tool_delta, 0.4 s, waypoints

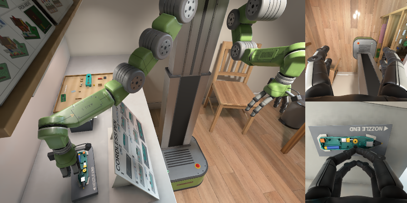R -286 666 362, 0 100 1, 35 1 -94, 0, tips 19 -7 146, 18 6 146, -18 6 146, -18 -5 146. L 524 481 567, 0 100 0, -98 0 -21, 126, tips 18 74 147, 18 -74 147, -18 -74 147, -18 74 147. Base. Camera 734, 3 63 78, 100 -5 0

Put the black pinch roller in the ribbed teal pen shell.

R500499510500500500500t500509496i500487494m500487494r500512495 L500500500
